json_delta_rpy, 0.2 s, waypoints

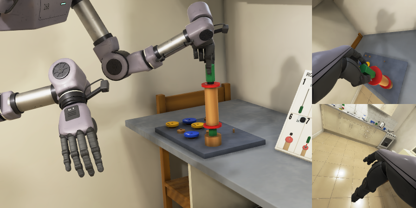R 307 -393 229, 24 -2 -97, 28 -96 9, 96, tips 15 -12 123, 26 105 124, 5 106 125, -16 106 122, -40 102 103. L 480 351 296, 0 0 -100, 5 -100 0, 14, tips 15 -25 124, 22 -64 125, 5 -43 74, -11 -40 65, -27 -38 59. Base. Camera 702 -1441 623, -22 95 -24, 97 21 -7

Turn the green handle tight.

{"right": {"position": {"x": -0.3, "y": 0.1, "z": 0.2}}, "left": {"position": {"x": 0.0, "y": 0.7, "z": 0.1}, "rotation": {"roll": 0.0, "pitch": 0.2, "yaw": -14.5}, "grip": 0.01, "thumb": {"thumb_x": 0.2, "thumb_y": -1.3, "thumb_z": -0.4}, "index": {"index_x": -0.5, "index_y": 2.8, "index_z": -0.3}, "middle": {"middle_x": 0.0, "middle_y": -0.4, "middle_z": 0.1}, "ring": {"ring_x": 0.0, "ring_y": 0.0, "ring_z": 0.5}, "little": {"little_x": 0.0, "little_y": 1.0, "little_z": 0.4}}, "base": {"forward": 0.0, "left": 0.1, "turn_left": 0.0}}
